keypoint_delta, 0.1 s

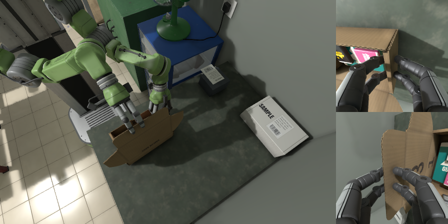R -96 521 187, 48 57 -66, -34 82 46, 11, tips 18 -17 147, 18 9 147, -18 8 147, -18 -14 148. L -18 736 322, 2 90 -44, 83 23 51, 8, tips 18 11 147, 18 -13 147, -18 -14 146, -18 10 146. Base. Camera 799, 2 91 42, 100 -2 0

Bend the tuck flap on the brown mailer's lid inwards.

R490523514502487497511472484t500513496i500485493m500486493r500521491 L500500500492498495506501504t500490495i500520492m500517493r500483492 B500500500
